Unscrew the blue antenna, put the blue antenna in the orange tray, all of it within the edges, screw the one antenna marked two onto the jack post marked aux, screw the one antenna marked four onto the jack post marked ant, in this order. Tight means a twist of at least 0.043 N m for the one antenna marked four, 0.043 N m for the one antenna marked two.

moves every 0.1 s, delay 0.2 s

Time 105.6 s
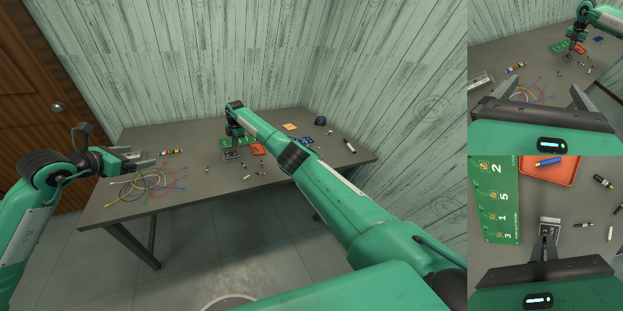C541 R501632420500600500546500411007e551584341 L420588352537550578588508453110e363620247

R502500498500556499500
R502500498499555500500e490503498
R502500498499541500500
R501500498500518500500
R501500498500504500500
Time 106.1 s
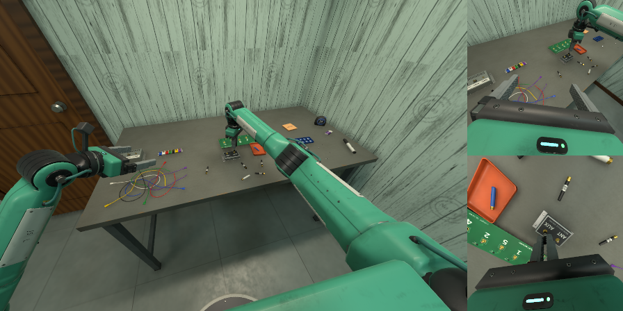C541 R501632420500600500446500416007e549586340 L420588352537550578588508453110e363620247

hold
R502500498499500500508
hold
R501499499500499500500
R500498499501485500500
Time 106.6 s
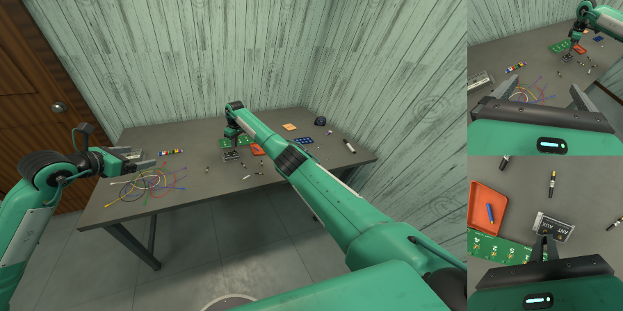C541 R501633420500600499433499426015e548587340 L420588352537550578588508453110e363620247

R500498498500463500500
R501498498500449500500
R501499499500445501500
R501499499500444501500
R502498499500445500500
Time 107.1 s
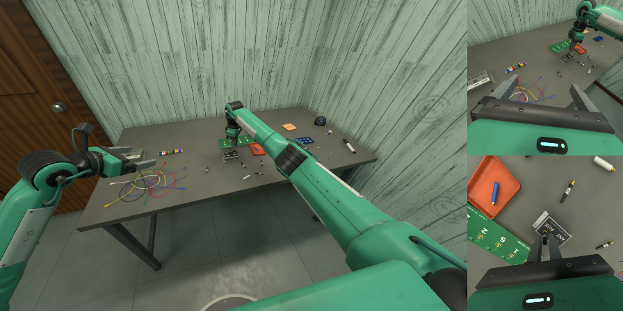C541 R501632420500600499473500404015e549585341 L420588352537550578588508453110e363620247

R502498499500445500500
R501499499500445501500
R501499499500445501500e497499499
R501499499501445500500
R500499498501444500500
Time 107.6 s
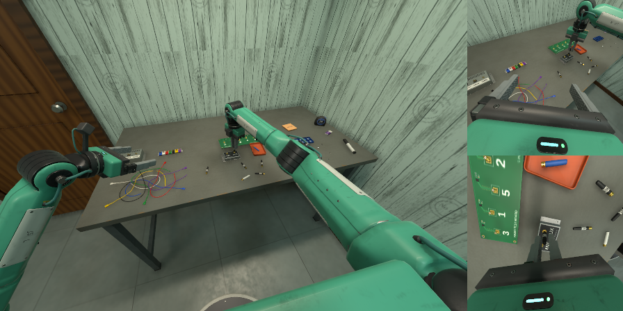C541 R501632420500600499570499428015e550583341 L420588352537550578588508453110e363620247

R501499499500444500500
R501499499500445500500
R501498499500445501500
R501498498500445501500
R502499499500445500500
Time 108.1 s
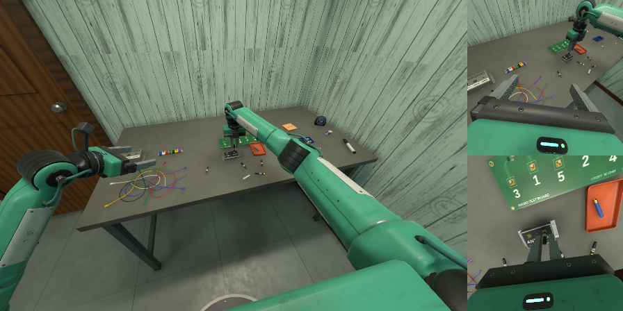C541 R500632420501600500594499534015e552581342 L420588352537550578588508453110e363620247

R501499499500445500500
R501499499500444500500
R501499499500444500500
R501499498500445501500
R501499498500445501500e497501500
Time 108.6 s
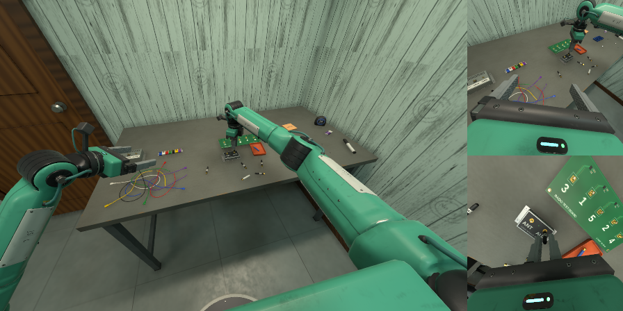C541 R501632420501600501528499596015e553579342 L420588352537550578588508453110e363620247

R501499499500445500500
R500499499500445500500
R501498499500445500500
R502499498500445500500
R501499498500445500500
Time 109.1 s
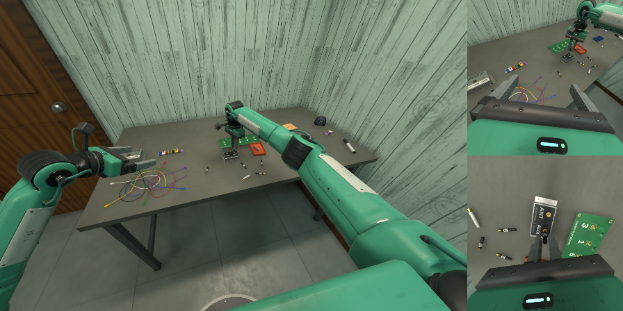C541 R500632420500600501431499573015e554578343 L420588352537550578588508453110e363620247

R501499499500459500500
R501499499500481500500
hold
hold
R501498499500500500492
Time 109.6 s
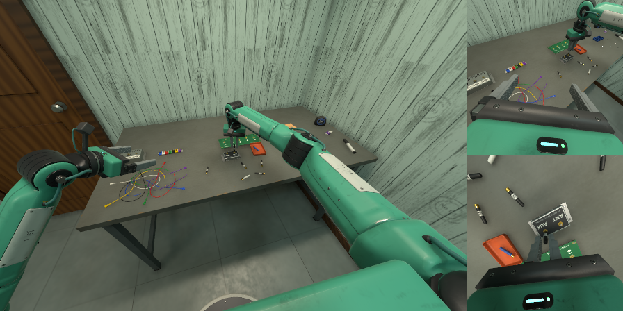C541 R501632420500600500400500502015e554577343 L420588352537550578588508453110e363620247

hold
R501499498
hold
R501499498500501500500
R501499498500515500497
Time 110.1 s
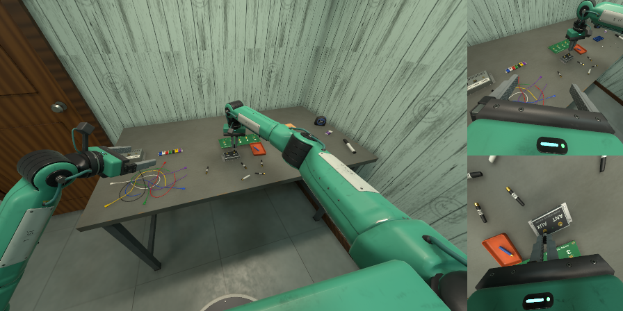C541 R500632420500600500400500502008e554577343 L420588352537550578588508453110e363620247

R501499498500537500500
R501499498500551501500
R501499498500555501500
R501499498500555500500e493505499
R501499498500555500500
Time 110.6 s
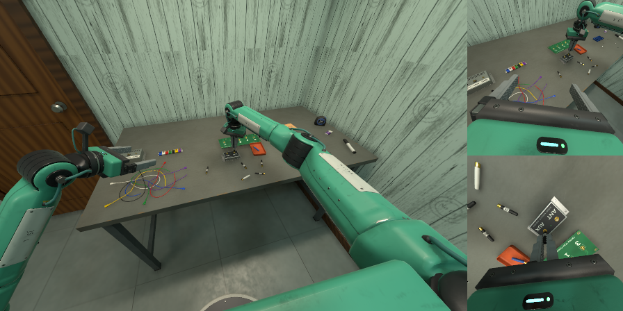C541 R500632420500600501417499556007e554577343 L420588352537550578588508453110e363620247

R501499499500555500500
R501499499500555500500
R501499499500556500500
R501499499500556500500
R501499499500555500500
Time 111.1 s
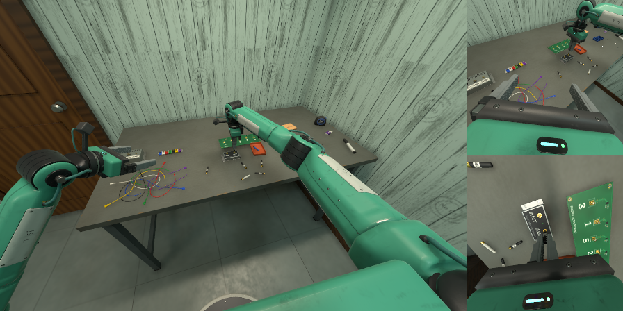C541 R500632420501600500495500600007e553579343 L420588352537550578588508453110e363620248

R502500499501555500500e495506498
R502500499501555500500
R502500499500555500500
R501500499500556500500
R501500499500556500500
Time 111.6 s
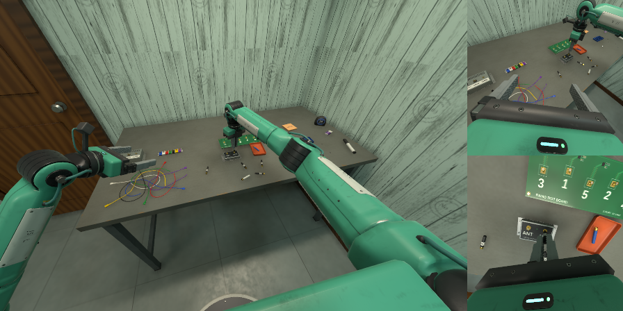C541 R500632420500600500589500545007e552581342 L420588352537550578588508453110e363620248

R502500499500555500500
R502500499500555500500
R502500499500555499500
R502500499500555499500e492503498
R502500499500556500500
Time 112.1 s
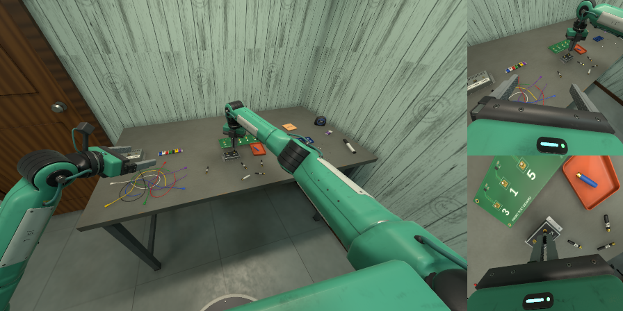C541 R500632420500600499589500455007e551582342 L420588352537550578588508453110e363620248

R502500498500556500500
R502500498500555499500
R502500498500555500500
R502500498500555500500
R502500498499555500500e490504498
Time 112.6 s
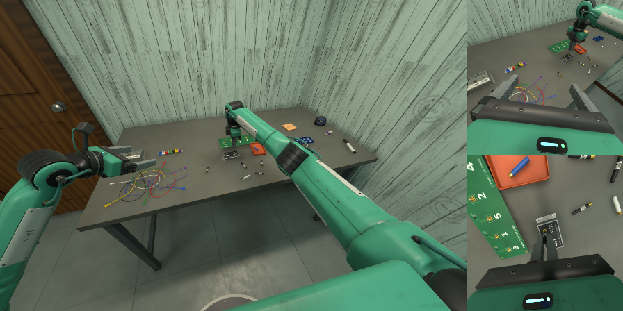C541 R500632420500600500506500400007e550584341 L420588352537550578588508453110e363620248

R502500498499541500500
R502500498500519500500
hold
hold
R501499499500500500500
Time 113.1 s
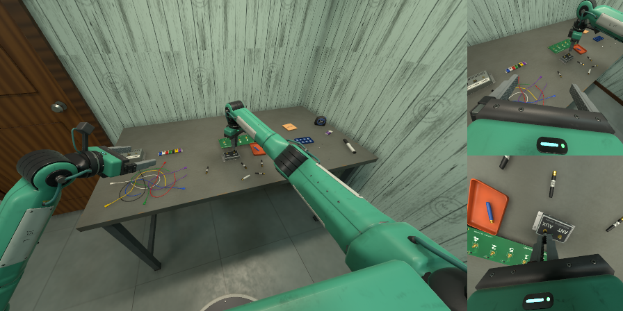C541 R500632420500600500433500425007e549587340 L420588352537550578588508453110e363620247

hold
hold
hold
R502499498500500500508
hold
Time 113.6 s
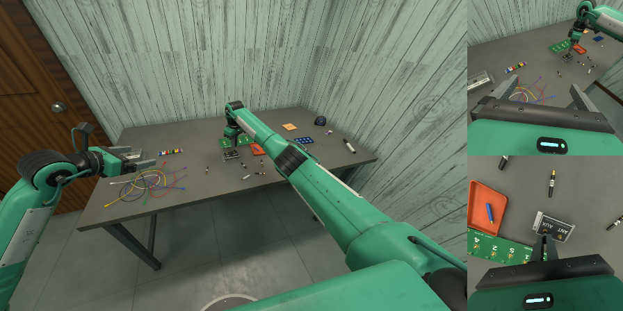C541 R500632420499600500433500426007e548587340 L420588352537550578588508453110e363620248

R501499499500497500500
R501499499500478500500
R501499498500457500500
R501499498500447500500
R501499499500445500500
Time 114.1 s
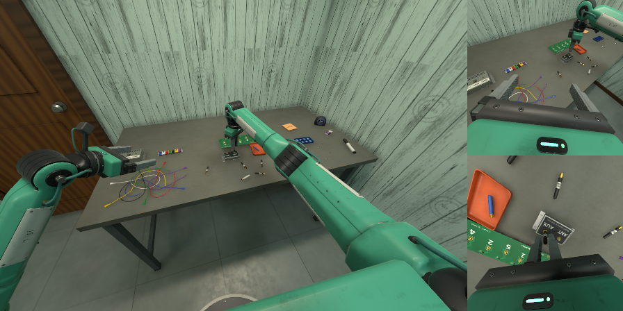C541 R501632420500600500460500408015e549586340 L420588352537550578588508453110e363620248

R501499499500444500500
R502498499500445500500
R502499499500445501500
R501499498500445501500
R501499498500445500500
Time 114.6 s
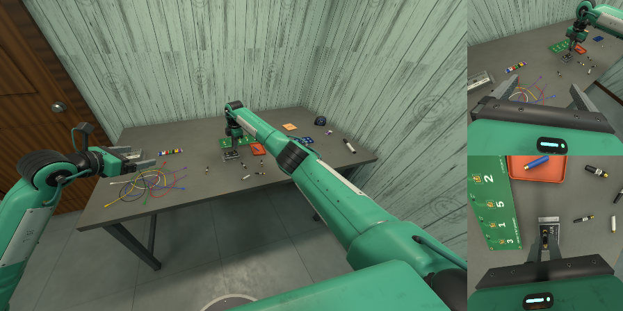C541 R501632420500600499559499419015e550583341 L420588352537550578588508453110e363620248

R501498499500444500500e495498499
R501498499500444501500
R500499498500445501500
R501499499501445500500
R501499499501445500500
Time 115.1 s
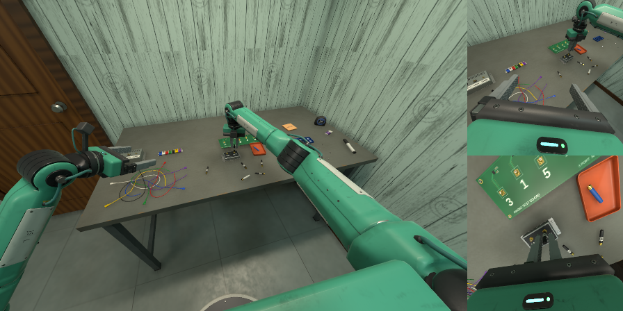C541 R501632420500600500600500510015e551582342 L420588352537550578588508453110e363620247

R501499499500445500500
R502499499500445500500
R501499499500445501500
R501499499500444501500
R501498499500444500500
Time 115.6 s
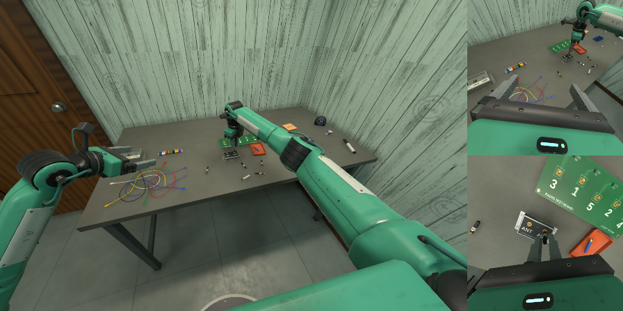C541 R501633420501600501551499586015e553580342 L420588352537550578588508453110e363620247

R501498498500445500500
R501499498500445500500
R501500499500445500500
R501499499500445500500e494500500
R501498499500445500500
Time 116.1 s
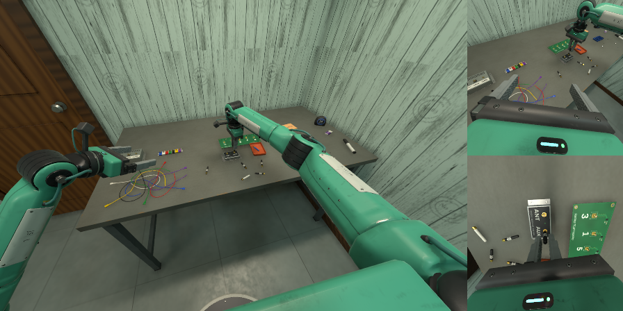C541 R500633420500600501442500582015e554578343 L420588352537550578588508453110e363620247

R501499498500445500500
R501499498500447500500
R501499499500465500500
R501498499500487500500
hold
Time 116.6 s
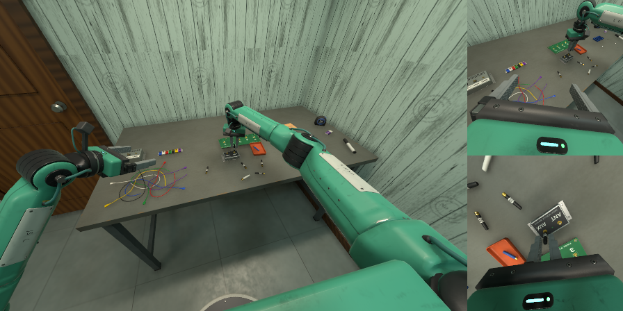C541 R500632420500600500400500507015e554577343 L420587352537550578588508453110e363619248

hold
R501499499500500500492
hold
hold
hold
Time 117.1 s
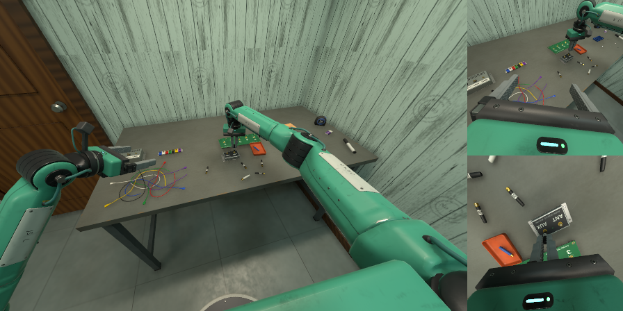C541 R500632420500600500400500502008e554576343 L420587352537550578588508453110e363619248

R501499499500503501497
R501499499500521501500
R501499499500542500500
R501500499500553500500
R501500499500555500500
R501500499500556500500
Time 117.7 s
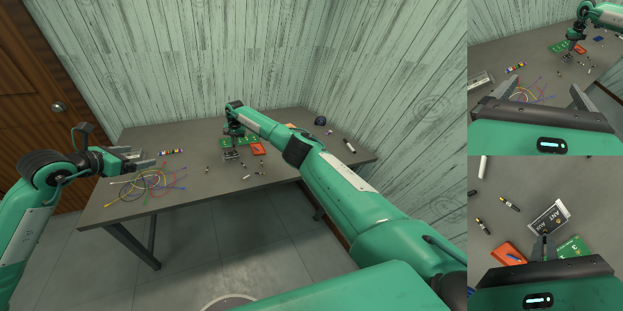C541 R500632420500600500410500543007e553577343 L420587352537550578588508453110e363619248

R501500499500556500500e495505497
R501500499501555500500
R501500499501555500500
R501500499500555500500
R501500499500555500500
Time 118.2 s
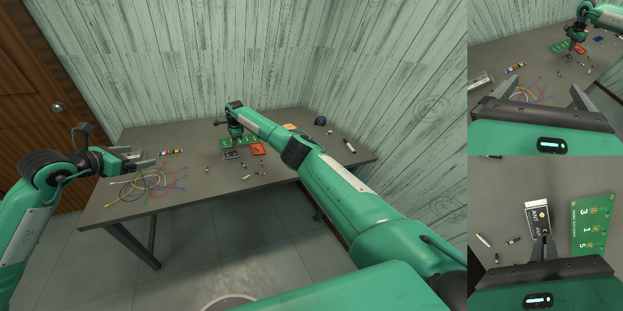C541 R500632420500600500481500598007e553579343 L420588352537550578588508453110e363620248

R501500499501556500500
R502500499501556500500
R502500499500555500500e493505498
R502500499500555500500
R501500499500555500500
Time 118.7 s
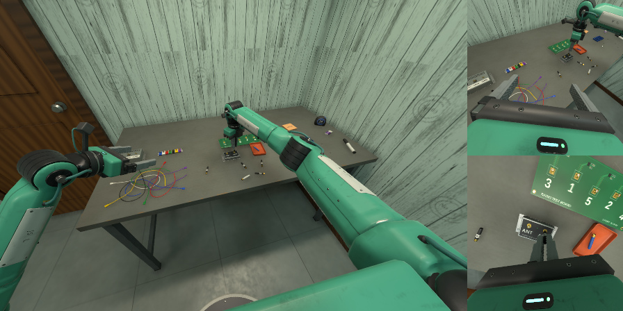C541 R500632420501600500582499558007e552580342 L420588352537550578588508453110e363620248

R501500499500555500500
R501500499500556500500
R502500499500556500500
R502500499500555499500
R502500499500555499500
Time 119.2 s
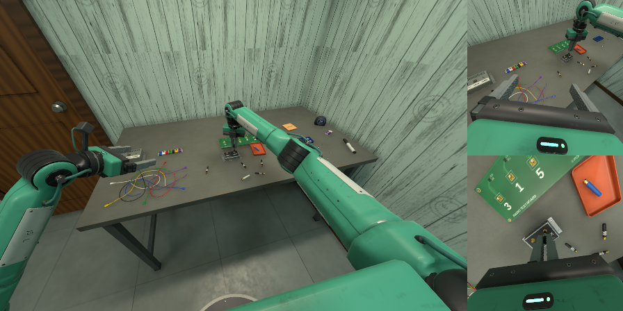C541 R500632420500600499591500458007e551582342 L420587352537550578588508453110e363620248

R502500499500555500500e493505498
R502500498500555500500
R502500498500556500500
R501500498500556499500
R502500498500555500500
